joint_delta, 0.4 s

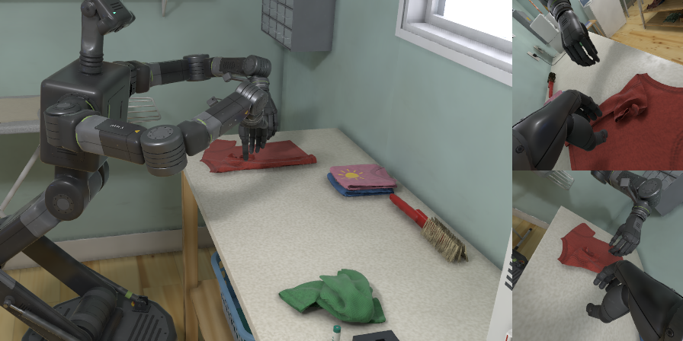R joints 99 30 -79 90 111 -70 -33, 489 -21 967, 0 0 -100, -2 100 0, 37, tips 15 21 125, 21 73 125, 4 73 125, -13 73 122, -28 76 110. L joints 91 56 -74 99 108 -68 -32, 499 195 942, 1 -2 -100, -31 95 -3, 26, tips 15 -27 124, 21 -68 125, 4 -68 126, -12 -69 122, -28 -71 109. Torso joints 214. Base. Camera 677 -1661 1638, -9 91 -40, 99 11 3

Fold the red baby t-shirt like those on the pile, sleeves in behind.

R507527498506481512548499t500500500i500501500m500500500l500500500 L489518481607468528559502t500502500i500499500m500499500r500500500l500500500 B500500500
